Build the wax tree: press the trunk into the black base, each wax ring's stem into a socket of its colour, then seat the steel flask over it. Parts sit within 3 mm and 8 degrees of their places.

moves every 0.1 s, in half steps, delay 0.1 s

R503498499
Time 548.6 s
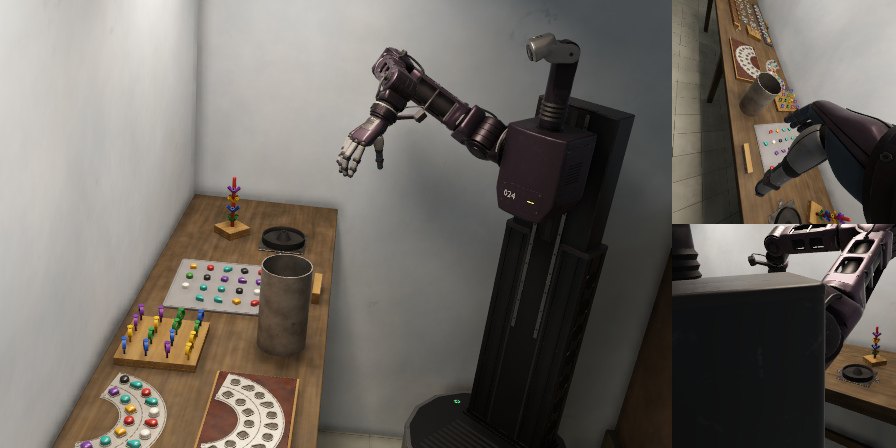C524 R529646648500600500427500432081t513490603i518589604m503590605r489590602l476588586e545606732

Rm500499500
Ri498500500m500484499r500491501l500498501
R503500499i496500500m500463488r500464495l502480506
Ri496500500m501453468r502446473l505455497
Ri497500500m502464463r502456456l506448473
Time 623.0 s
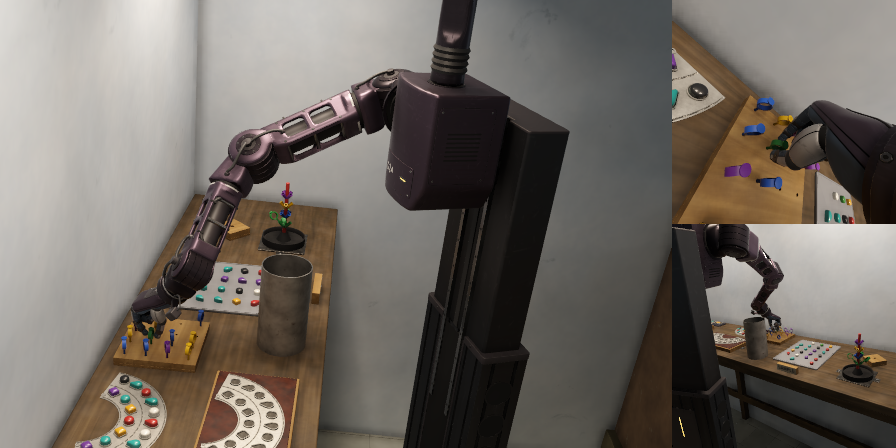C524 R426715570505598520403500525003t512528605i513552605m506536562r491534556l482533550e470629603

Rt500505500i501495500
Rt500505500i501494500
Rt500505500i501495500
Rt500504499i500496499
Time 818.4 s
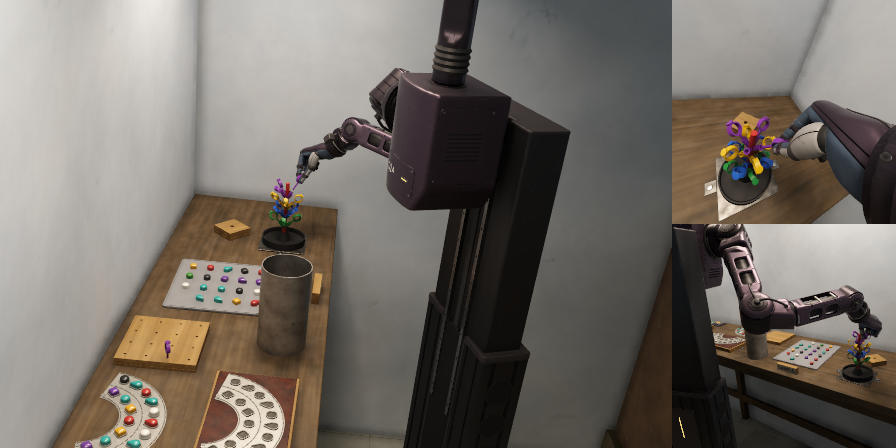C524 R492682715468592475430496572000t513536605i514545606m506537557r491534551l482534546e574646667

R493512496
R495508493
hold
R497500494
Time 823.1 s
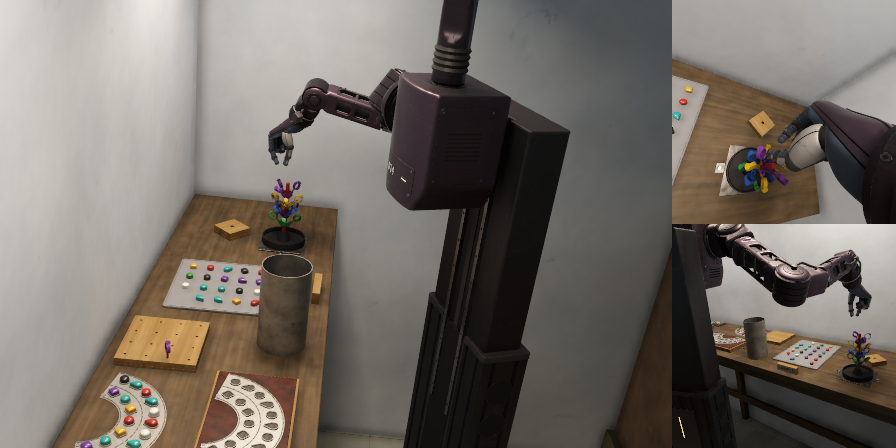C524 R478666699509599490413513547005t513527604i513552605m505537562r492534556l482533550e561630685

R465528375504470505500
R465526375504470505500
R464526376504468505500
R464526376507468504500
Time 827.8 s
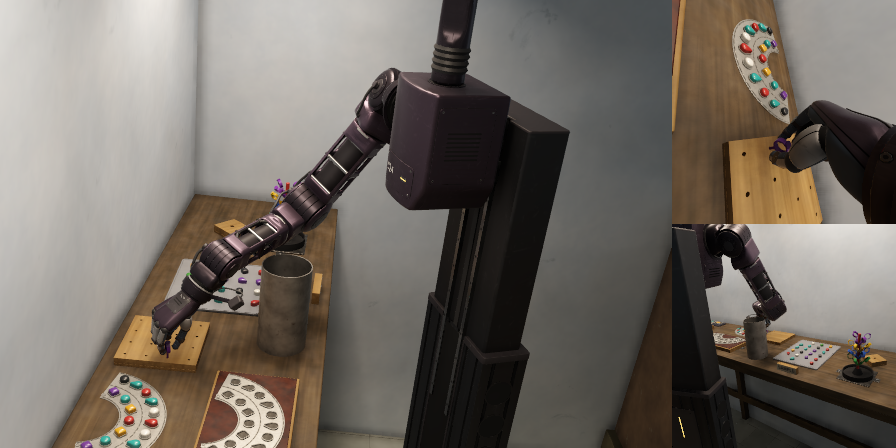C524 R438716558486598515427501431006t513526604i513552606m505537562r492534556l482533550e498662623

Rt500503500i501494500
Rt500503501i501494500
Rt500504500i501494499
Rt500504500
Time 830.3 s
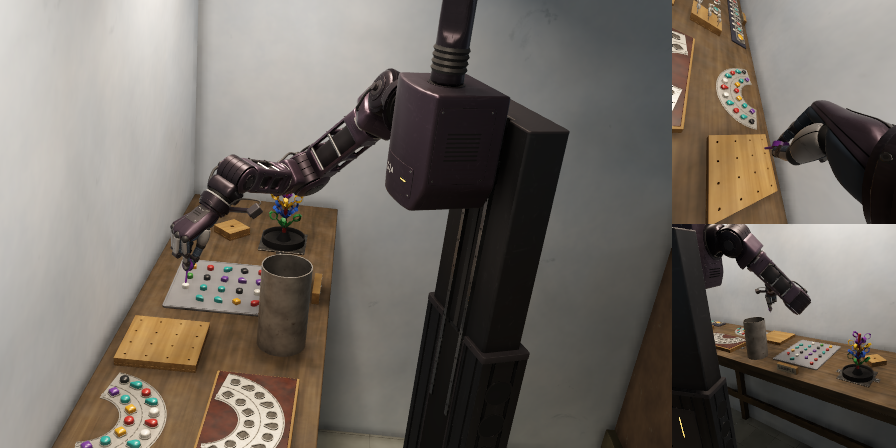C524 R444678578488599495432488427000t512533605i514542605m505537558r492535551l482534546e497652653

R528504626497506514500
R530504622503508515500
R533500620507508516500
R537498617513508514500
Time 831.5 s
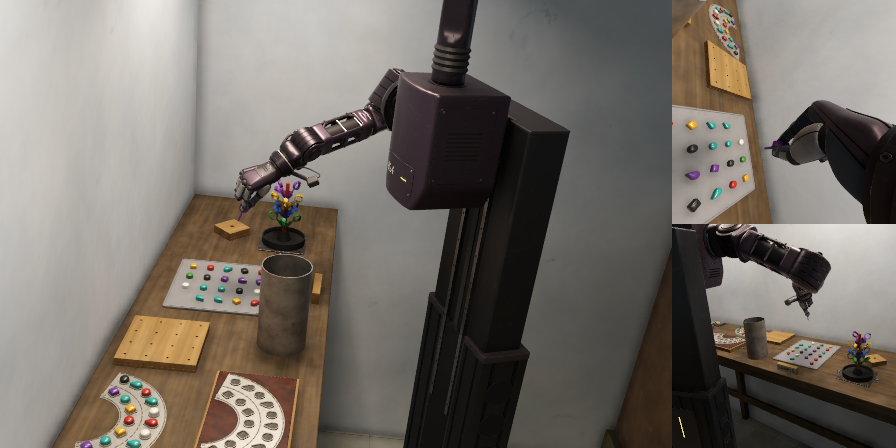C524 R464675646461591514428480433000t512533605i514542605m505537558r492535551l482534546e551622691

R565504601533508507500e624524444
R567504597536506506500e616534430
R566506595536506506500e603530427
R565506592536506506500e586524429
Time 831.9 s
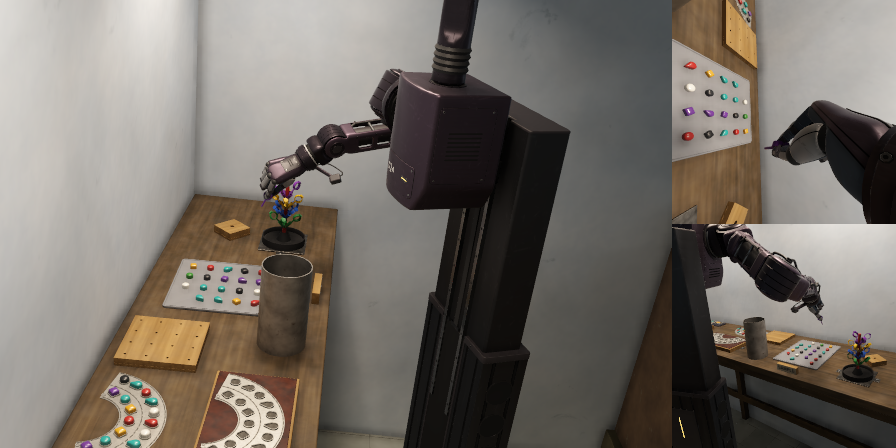C524 R476675667457584535426490434000t512533605i514542605m505537558r492535551l482534546e574625681

R562506590536504506500e570518434
R561506587536504506500e558514438
R553510585531504506500e541510452
R543516579528504504500e525508468
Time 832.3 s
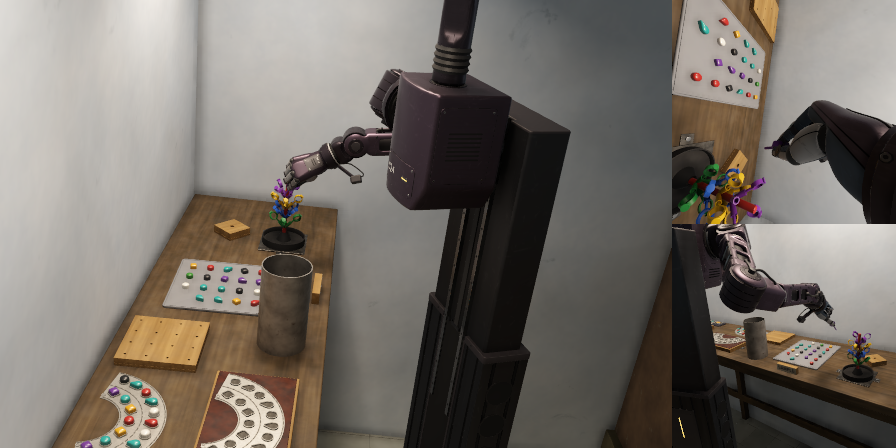C524 R488675685455572553424501435000t512533605i514542605m505537558r492535551l482534546e589629668

R522522563520502505500e505518482
R501526542512502502500e490528490
R492520518e487526495
R493508505e492514498
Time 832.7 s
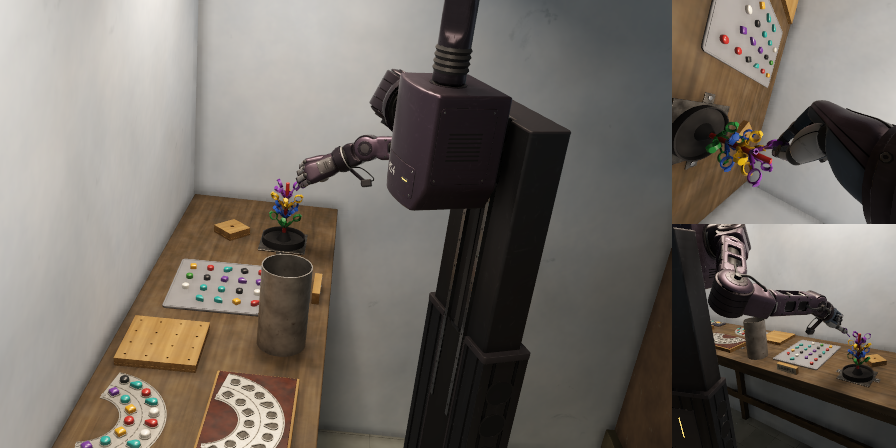C524 R494679699454562563423507437000t512533605i514542605m505537558r492535551l482534546e590633664

Re497504501
hold
hold
hold
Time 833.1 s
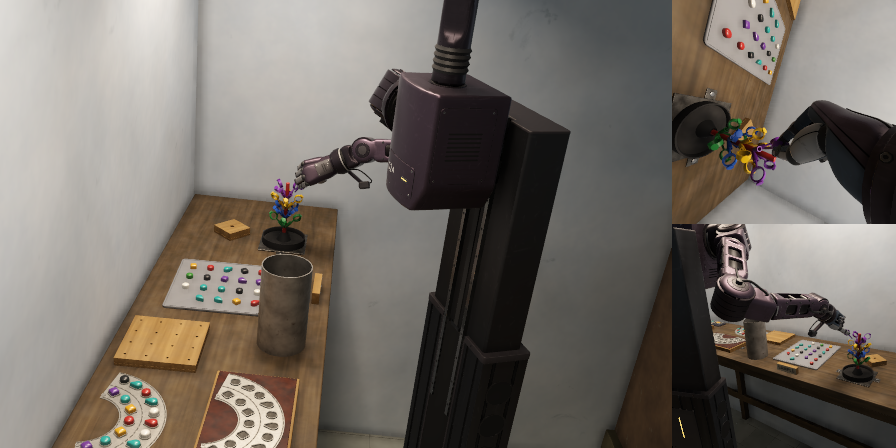C524 R494680699454562564423508437000t512533605i514542605m505537558r492535551l482534546e590633663

hold
R496500495
R494498494
hold
R498498496
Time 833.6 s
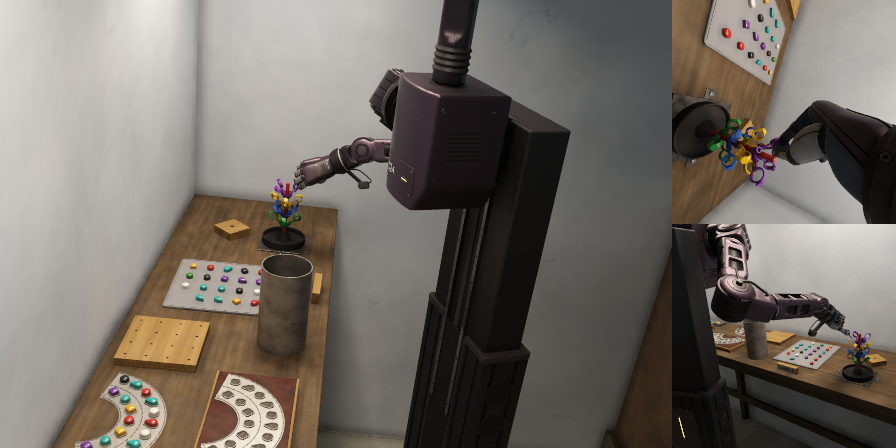C524 R493680699454562564423508437000t512533605i514542605m505537558r492535551l482534546e590634663

hold
R499500497
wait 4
R498508503500498500500e495502504
R500516509498498499500e493504505
R494516510e489512503
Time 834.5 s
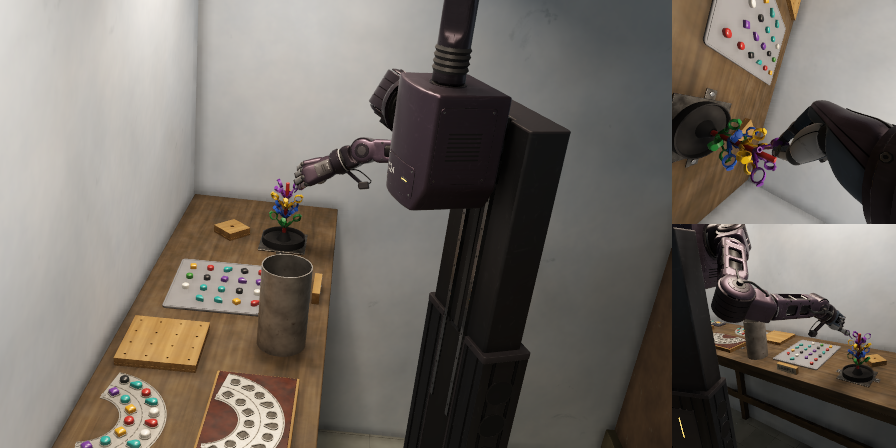C524 R493681699454562563423508437000t512533605i514542605m505537558r492535551l482534546e590634663

R490510506e488518498
R486506504e487522495
R487504502e485522494
R489506503e488522493
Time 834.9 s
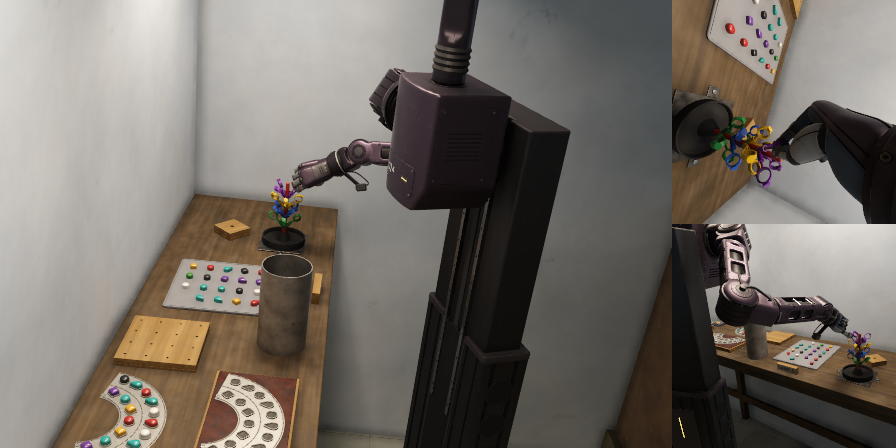C524 R491683701454563563423507436000t512533605i514542605m505537558r492535551l482534546e587638663

R494508503e491520492
hold
hold
hold
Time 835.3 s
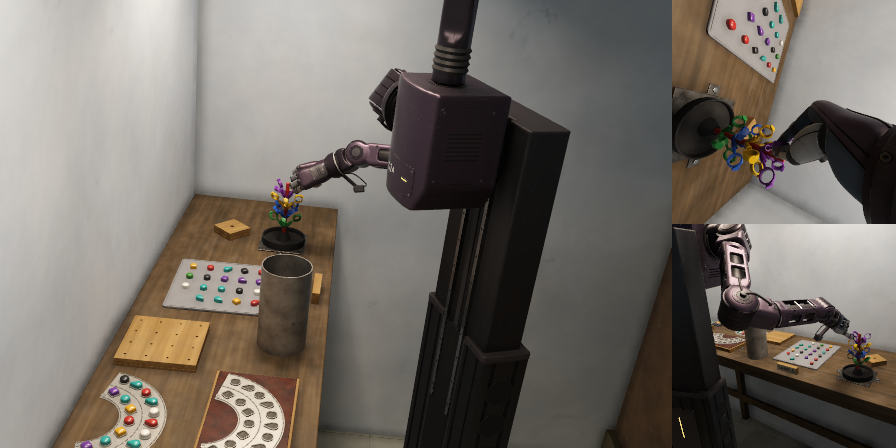C524 R491684702454563563423507436000t512533605i514542605m505537558r492535551l482534546e586641662

hold
R498500496
hold
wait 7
R495506502e492508498
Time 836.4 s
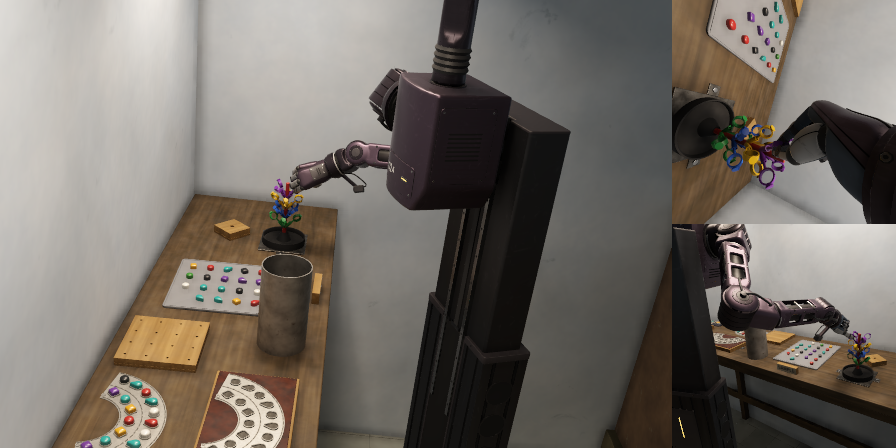C524 R490684702454563563423507436000t512533605i514542605m505537558r492535551l482534546e585641662

R493510505e488516498
R493510505
hold
hold
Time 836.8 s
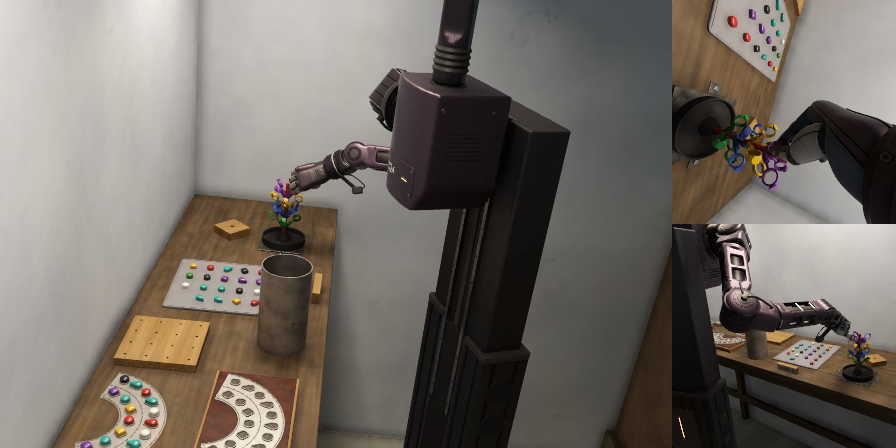C524 R490686703454563563423507436000t512533605i514542605m505537558r492535551l482534546e584643661

hold
hold
hold
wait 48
Rt500502499i500498499
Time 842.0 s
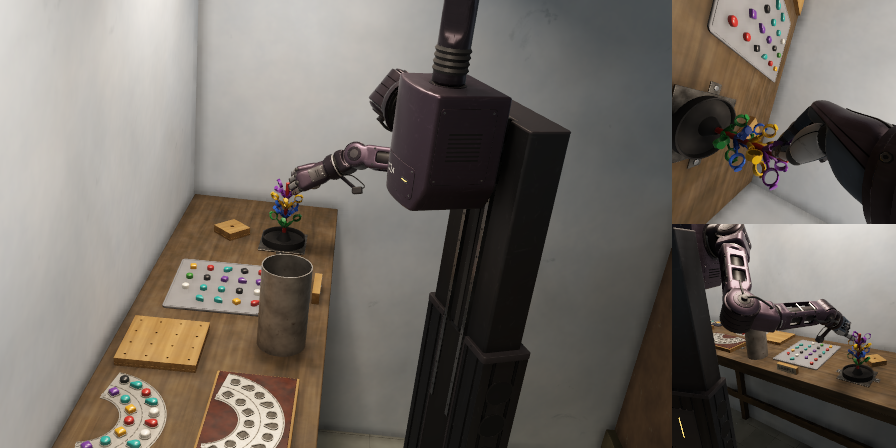C524 R490686703454563563423507436000t512533605i514542605m505537558r492535551l482534546e584643662

Rt500499500i500501500
Rt500497500i500503500
Rt500495500i499504500
Rt500494500i498510500m500500502r500500501l500500501
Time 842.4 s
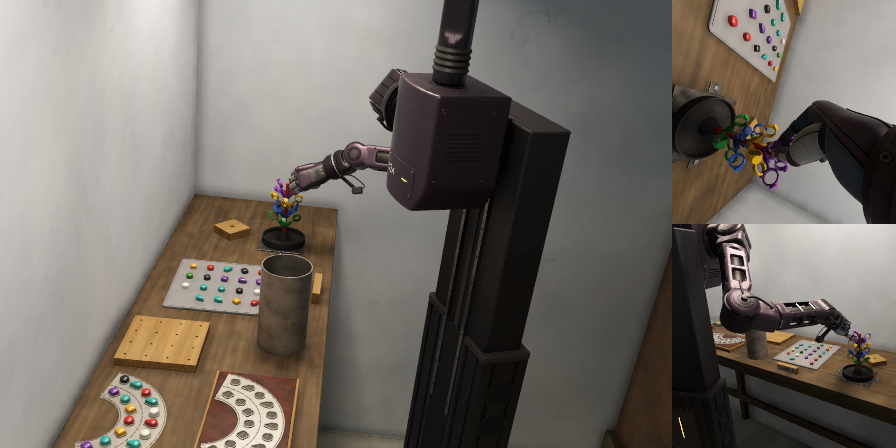C524 R490686703454563563423507436000t512531605i514544605m505537558r492535551l482534546e584643662

Rt500496500i498511500r500499502l500499502
Ri499511500r500499503
R498498496i500504500m500500502l501499502
R504488489i500499501r500500502e505506487
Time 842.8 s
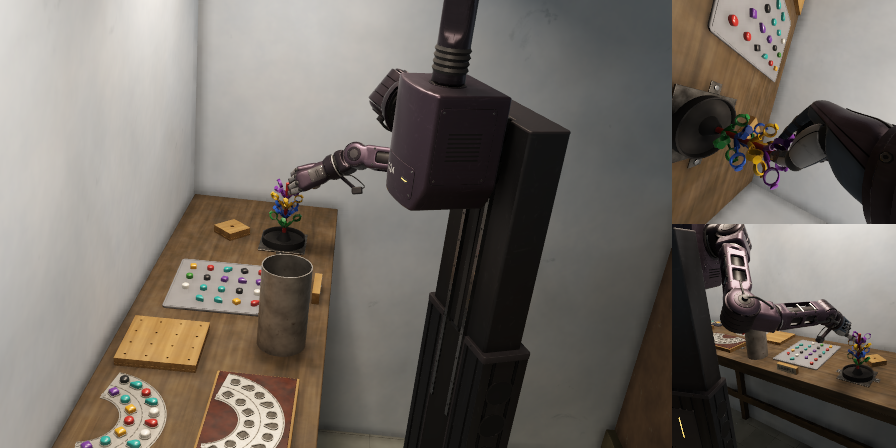C524 R489686703454563563423507436007t512526605i513555605m505537560r492534554l482533548e584643662

R513476477m500500502l500500501e515512469
R516456468i500497500m500500502r500500501l500500501e519506470
R509438464499502497500e518496485
R481428478494502494500e489500512
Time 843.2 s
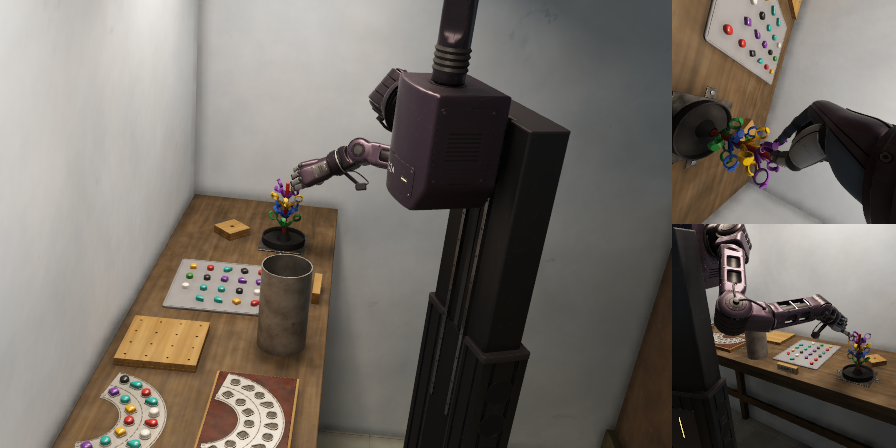C524 R492679698455563563423508437006t512526605i513552605m505537562r492534555l482532550e587644657

R446432497492504491500e447518537
R432442510492504491500e429518549
R441456510495504493500e438508548
R466472504498502496500
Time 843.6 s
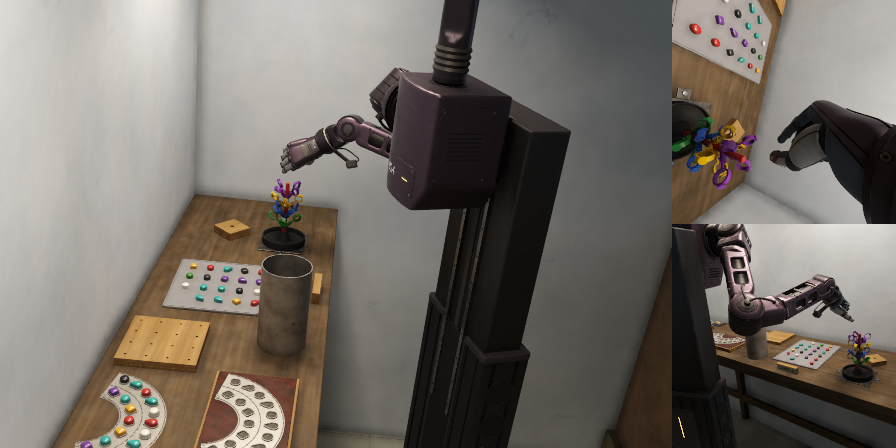C524 R482668699460569560422509438006t512526605i513552605m505537562r492534555l482532550e577646664

R487486499
R498494496500500500500
hold
hold
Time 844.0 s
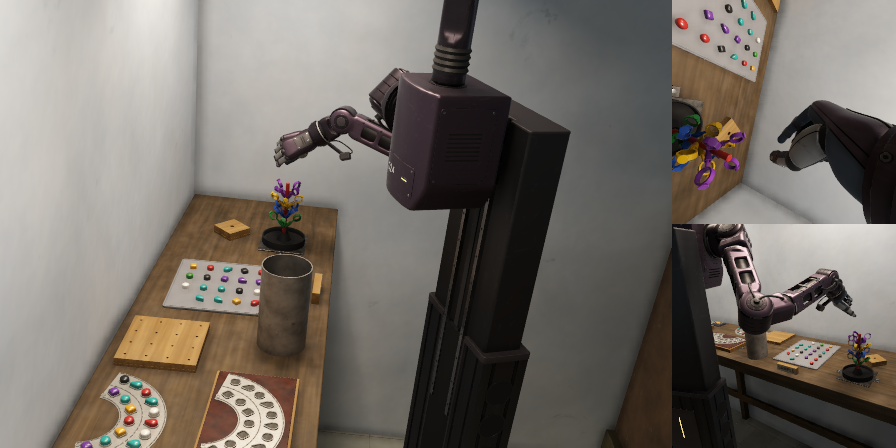C524 R481666700460569560422509438006t512526605i513552605m505537562r492534555l482532550e575646666

Ri500501500
Rt500495501i500508502m500500506
Rt500483502i500519502m499503520
Rt500471500i503528500m498524537
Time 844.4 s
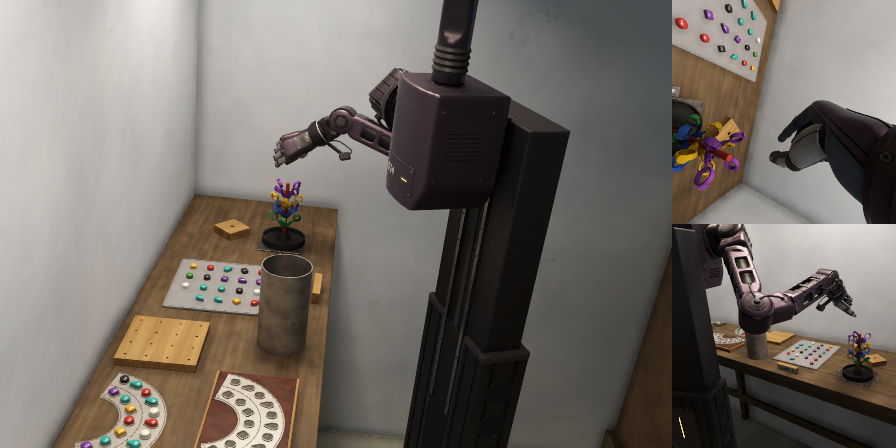C524 R481666700460569560422509438015t512521606i513560607m505536570r492534555l482532550e575646666

Rt501469498i505528498m497549536
Ri505519497m501544522
Ri505510498m502532505
Rt500496499i503503499
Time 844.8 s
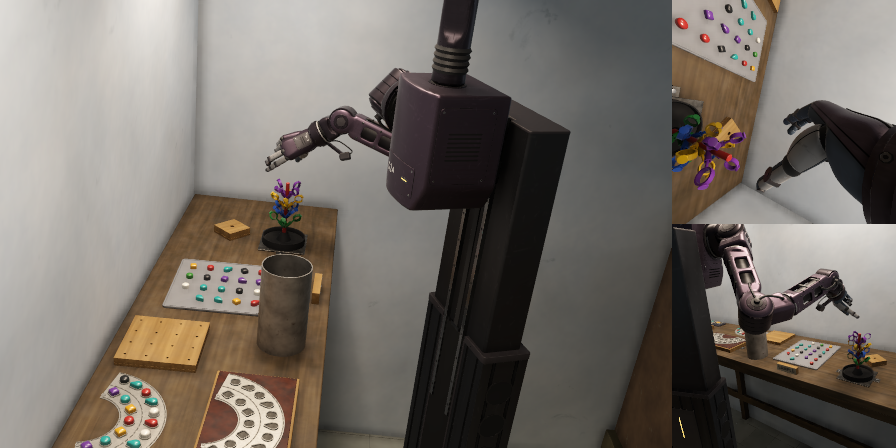C524 R481666700460569560422509438080t513492604i518588605m504581606r492534555l482532550e575646666

Rm501506499
hold
B499500498
B496501488
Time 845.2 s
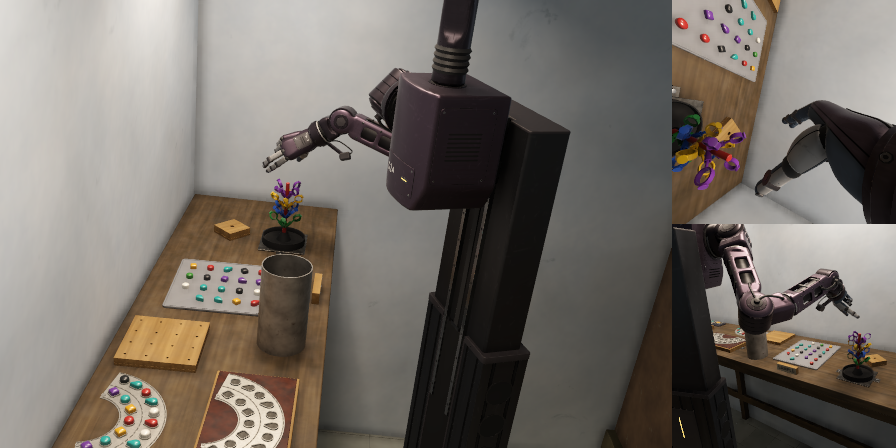C524 R481666700460569560422509438081t513489603i520586605m505589605r492534555l482532550e575646666

R499500497 B492503472
B487506455
B483508442
B480509433
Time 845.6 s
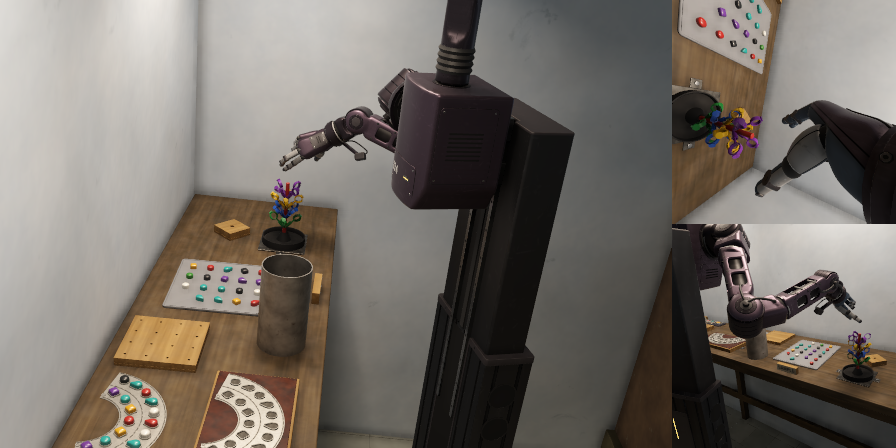C524 R499666708468569565415509448081t513489603i520586605m505589605r492534555l482532550e590646664

B479510430
B480509431
B482508439
B486506451
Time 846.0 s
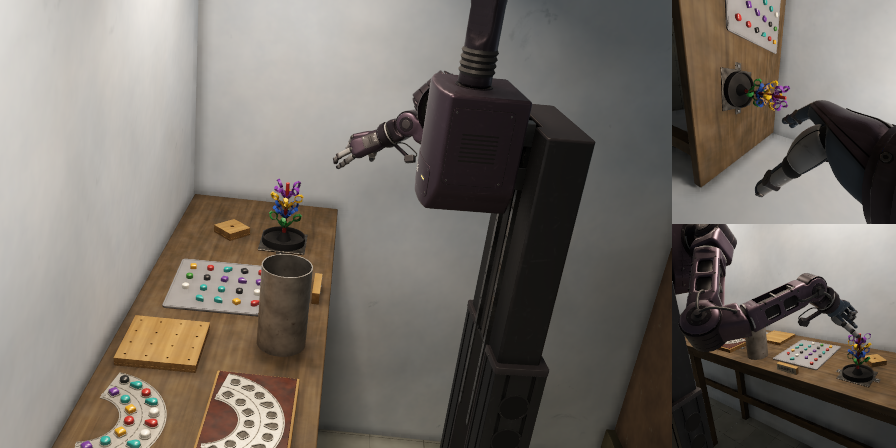C524 R534666718481569570407509465081t513489603i520585605m505589605r492534555l482532550e614646657

B490504467
B496502484
hold
hold
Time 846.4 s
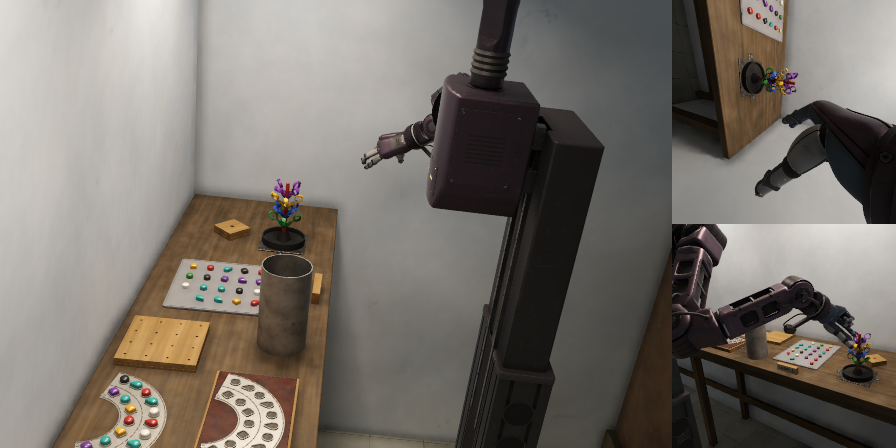C524 R545666720485569571405509471081t513489603i520585605m505589605r492534555l482532550e620646654

hold
hold
hold
hold
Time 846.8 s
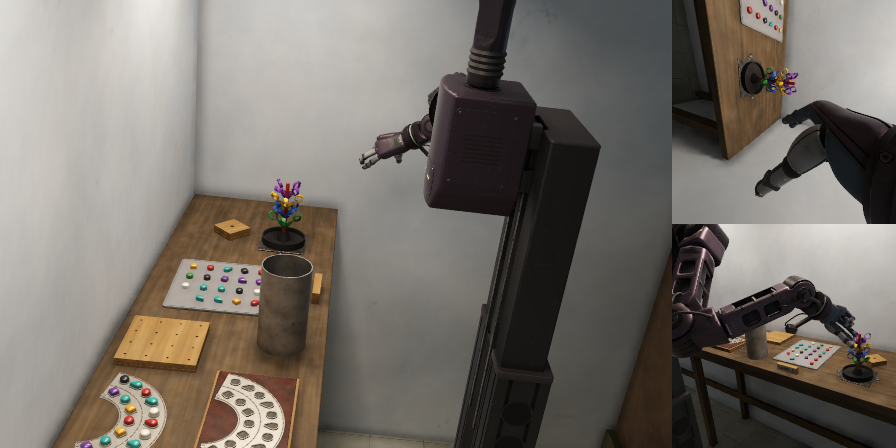C524 R544666720485569571405509471081t513489603i520585605m505589605r492534555l482532550e620646654

hold
hold
R485502482496500495500t500510501i500491500m500489500
R471506463492500491500t500512501i500490500m500488500
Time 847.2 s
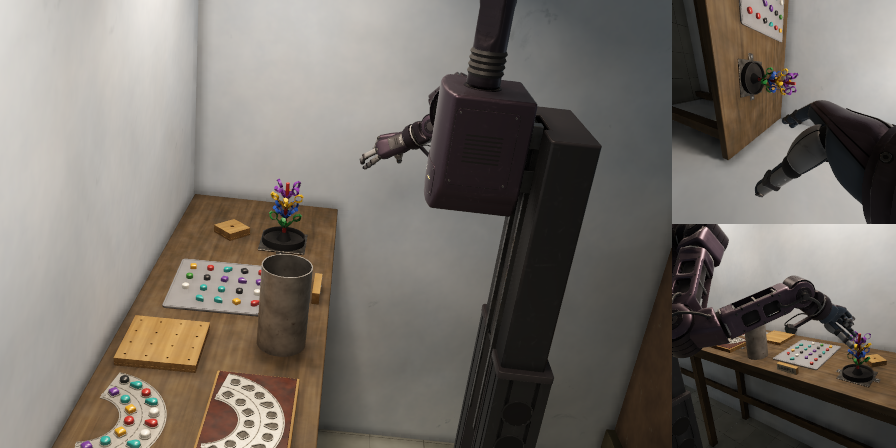C524 R544666719485570570405510471081t513491604i520584606m505587605r492534555l482532550e620646654

R450510437486498485500t500515501m500488500
R435514420480496482500t500512500i500492499m500488500
R424516407475496479500t500513500i500490500m500488500e457502552
R420518402474496476500t500513500i500489500m500488500e454480577
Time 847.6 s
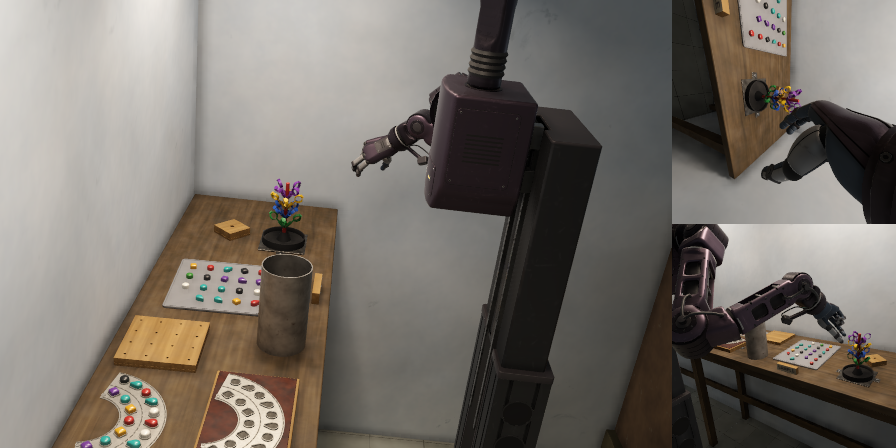C524 R533669705492579561407516468049t513508605i520570605m505570605r492534555l482532550e614647660

R419518399474496476500t500511500i500488500m500489500e447456598
R422518398476498477500t500503500i500499500m500498500e434442609
R424516395475498479500t500501500i500496500m500496500e412434611
R425514393474500481500t500501500m500499500e391426608
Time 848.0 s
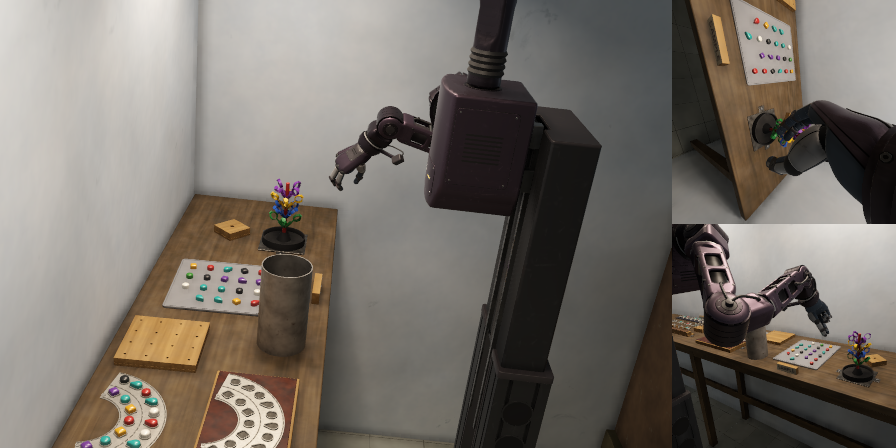C524 R519673686504588548410525463033t513517605i520563606m505562605r492534555l482532550e602638680

R428512395476500482500t500504499i500495499m500497499r500500499l500501499e377418596
R435510399478502485500t500502500i500498500m500499500r500501500l500501500e362408578
R444508408480504486500m500499500r500500501l500500501e372428552
R452506418484506488500t500502500i500499500m500499500r500500501l500500501e397490515
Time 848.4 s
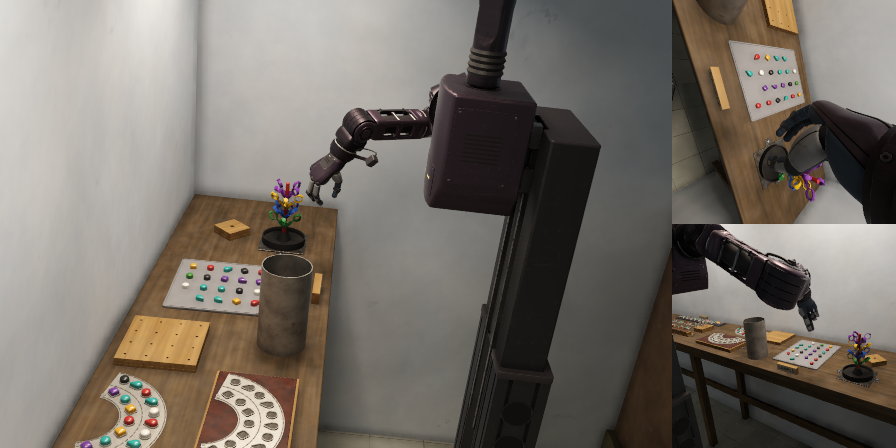C524 R507675667515592536413529461028t513519604i520559605m505560605r492534555l482533550e577623696

R455504422483506490500t500501500i500499500m500499500e418548483
R453504409484508491500i500500499e415560472
R449502400484508491500i500501500e396530476
R446498389484512491500e381494483
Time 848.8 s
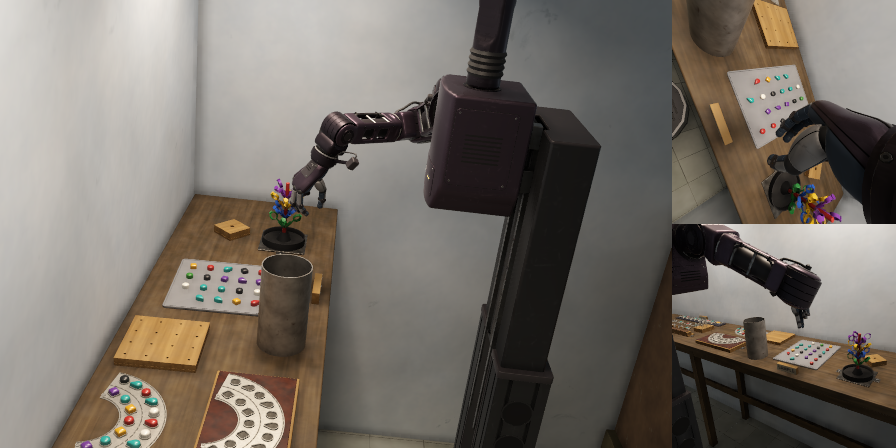C524 R500676653522594527413531462026t513520604i520558605m505559605r492534556l482533550e565630693

R449496384485516494500e374474479
R452492381487520495500e373464472
R459488378489522499500e372460458
R464484376491526500500e372452446
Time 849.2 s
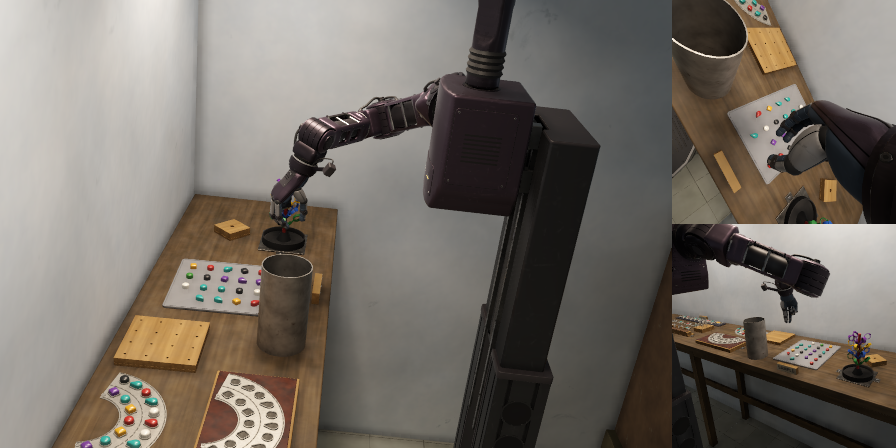C524 R489675629529595515410532470027t513520604i520559605m505559605r492534556l482533550e534626686

R470480375493528501500e374444431
R470480378495530502500e379438418
R471478376496532502500e387436404
R475480382496530502500e404442398
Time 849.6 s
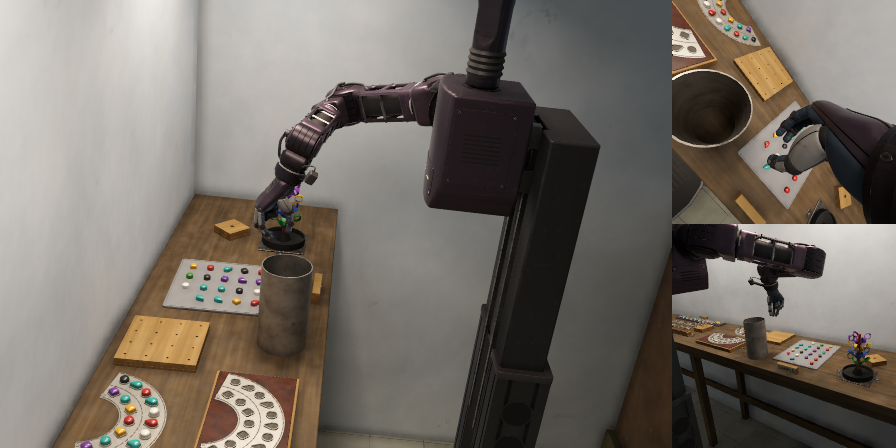C524 R483672605530595506406531487027t513520604i520559605m505559605r492534556l482533550e511615671

R478482389496528502500e419440395
R482492410497522501500e442452412
R489504439497516501500e463464435
R494510467e483484465
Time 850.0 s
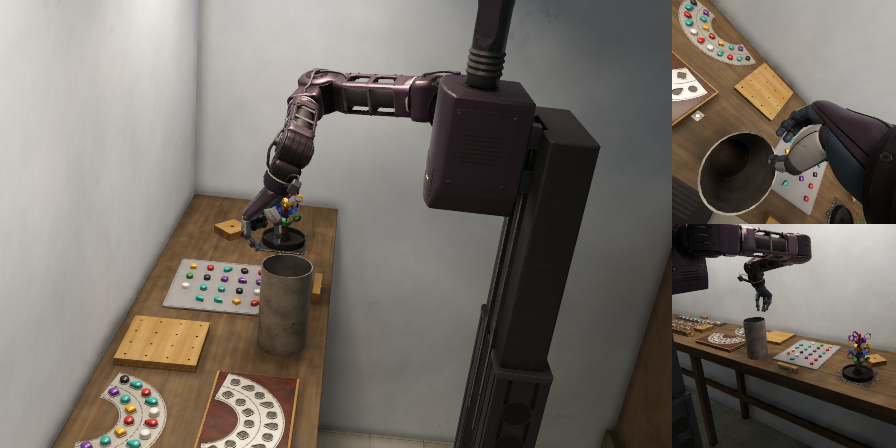C524 R479670588530595501405530501027t513520604i520559605m505559605r492534556l482533550e498606653

Re493490484
hold
hold
hold
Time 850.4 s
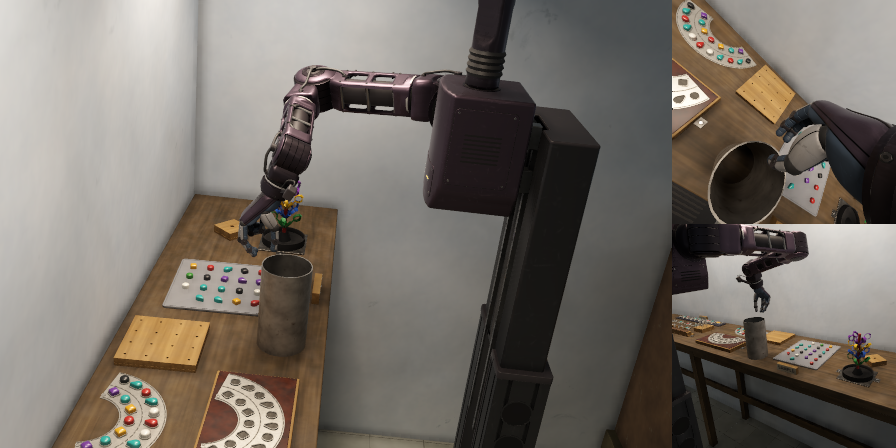C524 R479671586530596499404530502027t513520604i520559605m505559605r492534556l482533550e497605651

hold
hold
R504498498500502500500
R506498497
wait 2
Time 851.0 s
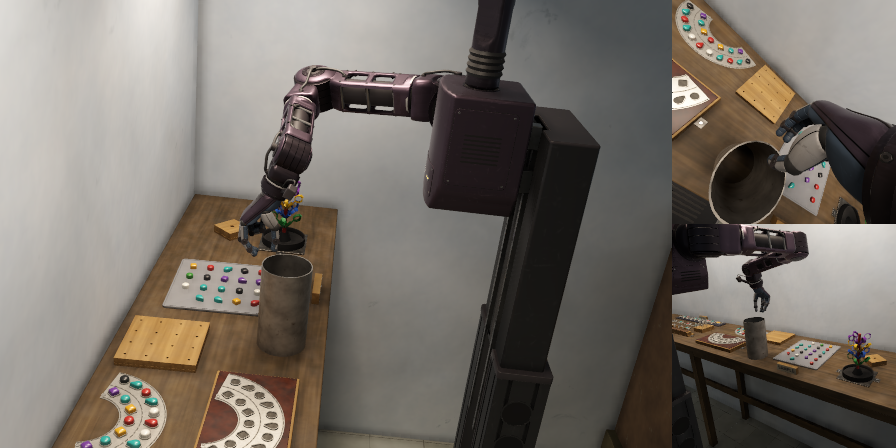C524 R479671586530596499405530503027t513520604i520559605m505559605r492534556l482533550e497605651

hold
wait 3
R499512502e499498497
R497526505e498490496
R497540505e496492491
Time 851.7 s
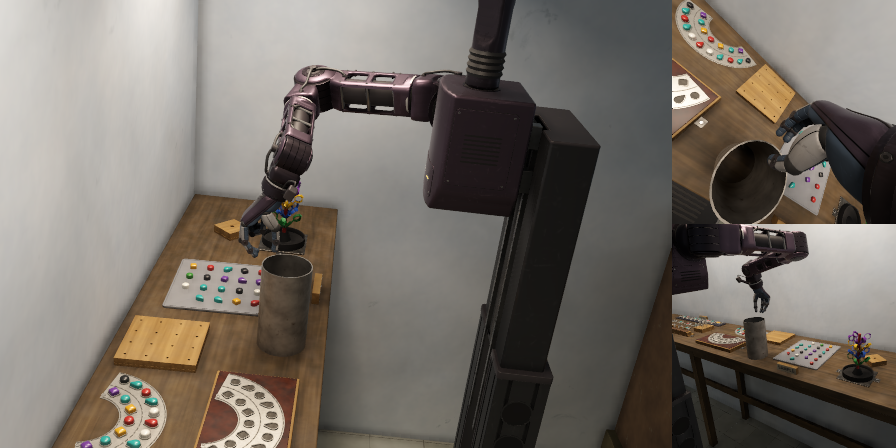C524 R479672587530596499405530503027t513520604i520559605m505559605r492534556l482533550e497605651

R498546503e495498488
R500550500e496512486
R500548500e499522490
R501542498e500526491
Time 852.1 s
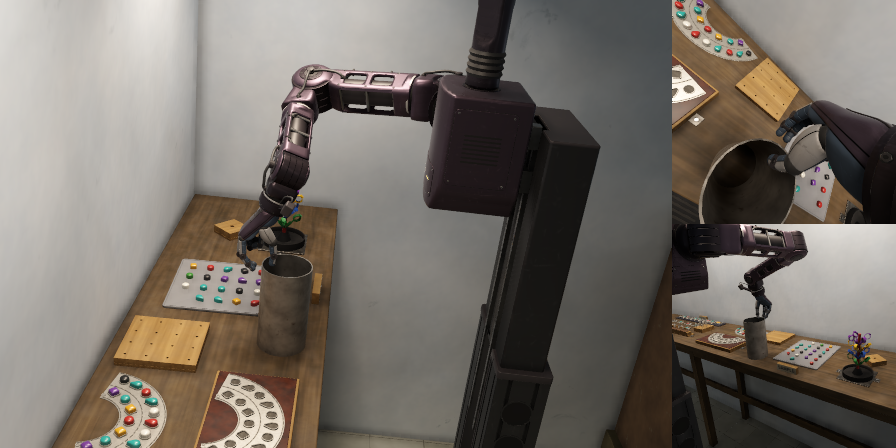C524 R478682587530595499405530503027t513520604i520559605m505559605r492534556l482533550e496605649

R503534499
R504520498
hold
hold
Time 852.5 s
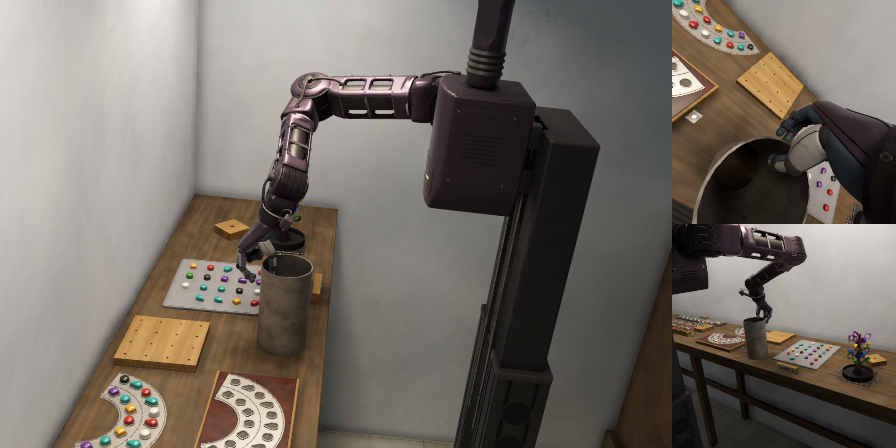C524 R478687587530596499405530503027t513520604i520559605m505559605r492534556l482533550e497609648

R501500498
hold
Rt500505500i500495500m500495500
hold
Rt500505500i500495500m500495500
Rt500504500i500495500m500495500
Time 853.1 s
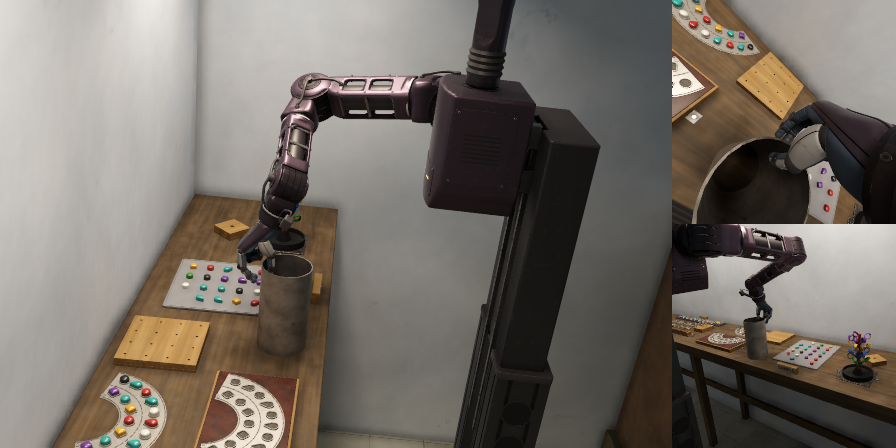C524 R478687588530596499405530503017t513525605i520555605m505554605r492534556l482533550e497609648

Rt500504500i500495500m500495500
Rt500504500i500495500m500495500
Rt500504500i500495500m500495500
Rt500504500i500494500m500495500
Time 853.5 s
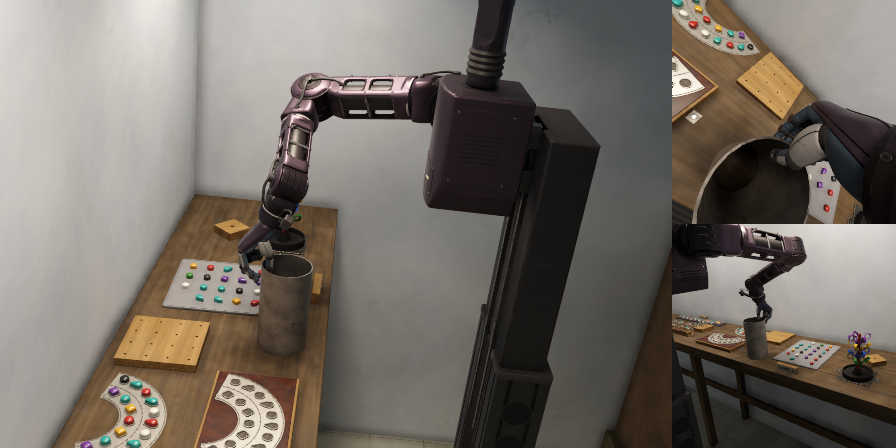C524 R478687588530596499405530503007t513529605i520549606m505548605r492534556l482533550e497609648

Rt500505500i500494500m500495500
Rt499505500i500494500m500495500
Rt499505500i500499500m500500499
Rt500506498i499495498m500496498
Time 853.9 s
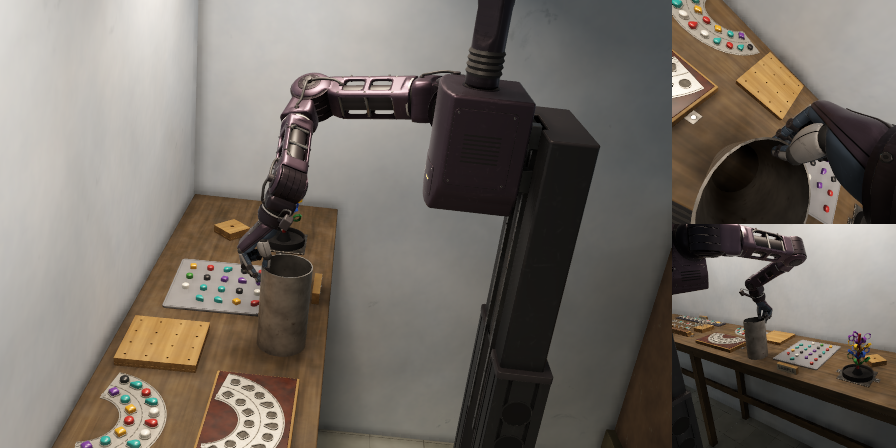C524 R478687588530596499405530503000t513533605i521545606m505545606r492534556l482533550e497609648

Rt503520491i497489495m499490494r500500498l501500498
Rt505531482i495483492m498484491
Rt505533479i494483491m498484490r500500497
R504498498l500500498
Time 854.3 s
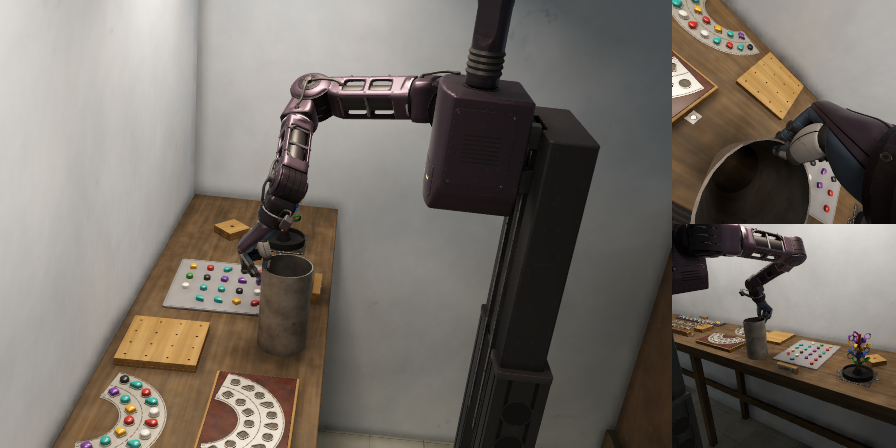C524 R478687588529596499404529503000t513534604i521542606m506544605r492534554l483533548e497609648

R502490497r500500498
R501476498i494484491r500500498l500500498
R499456497r500500498l501500498
R501434498
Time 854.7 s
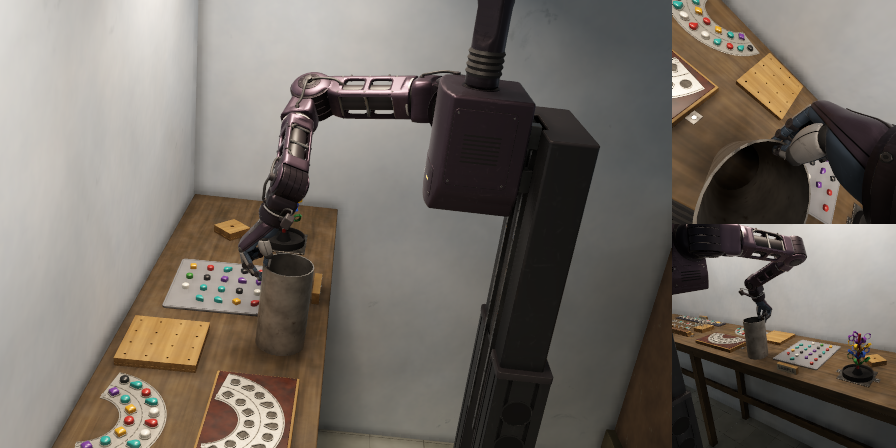C524 R478686588529596499404529503000t513535604i521543605m506545605r492534552l482533546e497608648

R502428497m498482489r500500498l500500498e497444505
R502428497e496434500
R502448497e498440496
R502470497r500501498l500501499
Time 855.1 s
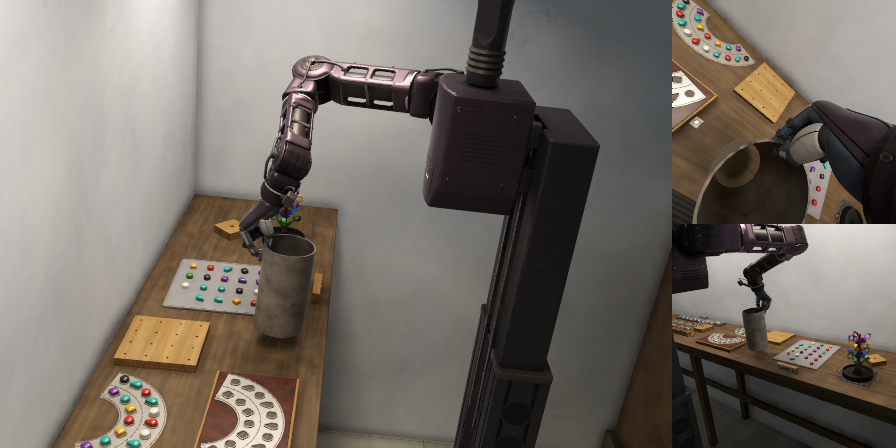C524 R478673587528596499404528503000t513535604i520543605m505545605r492534549l482533544e496597649

hold
hold
hold
R501488514t506532481i495482491r499501499l500501499
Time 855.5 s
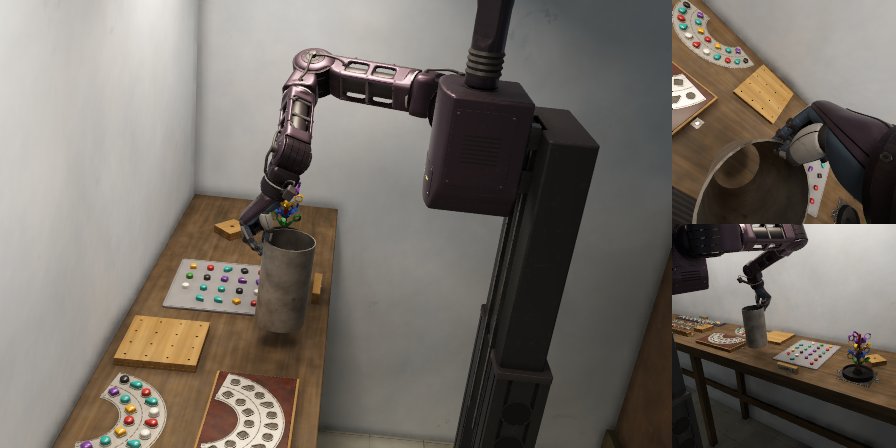C524 R478672587528596499404528503000t513535604i520543605m505545605r492534548l482534544e496595649

R500482532
R498472556
R498468572e533476567
R496460592t505531481i495480490r500501500e546466581
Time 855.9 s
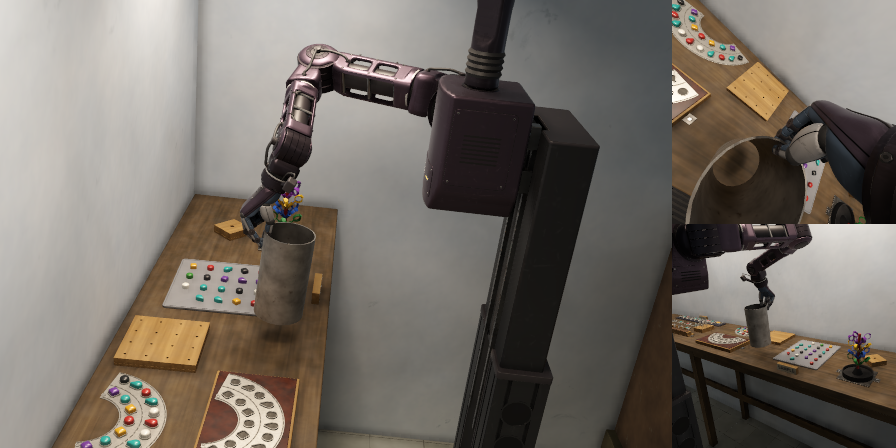C524 R477669597528596499404528503000t513535604i519544606m505544605r491535547l482535543e500593658

R496456605e558464588
R494450612500500496500e566464586
R496452613e575474586
R494450612e579480579
